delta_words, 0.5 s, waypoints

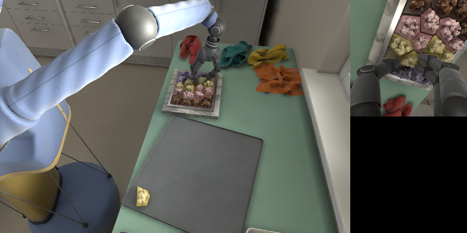R 115 777 998, -17 99 -2, -96 -17 -24, 41, tips 0 -33 176, 15 33 179, -15 28 178. Base. Camera 835, -2 73 69, 100 3 0

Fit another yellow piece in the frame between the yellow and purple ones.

R left 2 up 20 near 4 tipaway 0 open 5t500499500i500500500m500503500 B500500500
